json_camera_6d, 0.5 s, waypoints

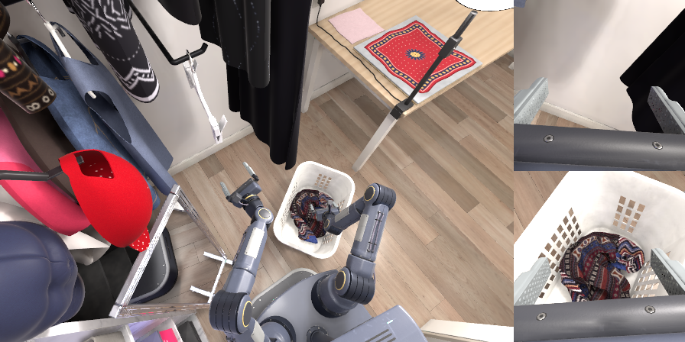R 360 189 1498, -1 -33 94, 99 -14 -4, 110. L -87 16 1059, -47 -68 56, 75 -64 -16, 110. Camera 1881, -1 -43 -90
{"right": {"position": [0.360, 0.189, 1.498], "rotation": [-0.143, -0.934, -0.327, 0.990, -0.137, -0.042], "gripper": 0.110}, "left": {"position": [-0.087, 0.016, 1.059], "rotation": [-0.474, -0.343, -0.811, 0.748, -0.643, -0.165], "gripper": 0.110}}

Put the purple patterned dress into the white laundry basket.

{"done": true}
